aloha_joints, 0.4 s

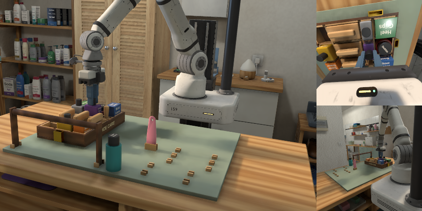R joints 34 28 108 1 45 58, 481 -280 113, 1 1 -100, -100 5 -1, 22. Torso joints 527. Base. Camera 1525 320 440, -92 -30 -27, -32 95 5
[0.593, 0.483, 1.883, 0.019, 0.777, 1.018, 0.20, 0.527, 0.000, 0.000, 0.000]

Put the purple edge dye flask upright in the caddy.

[0.592, 0.500, 1.890, 0.019, 0.753, 1.018, 0.16, 0.527, 0.000, 0.000, 0.000]
